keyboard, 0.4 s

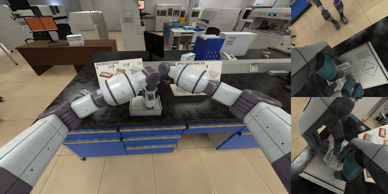R 42 531 579, 11 99 1, -99 11 -2, 40, tips 21 28 153, 30 88 155, 6 88 154. L 22 521 520, -1 78 62, -17 -61 77, 6, tips 21 -40 153, 23 -77 155, 8 -54 93. Base. Camera 624, 0 67 74, 100 0 0

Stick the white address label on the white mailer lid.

R> z4 L> r1 s19
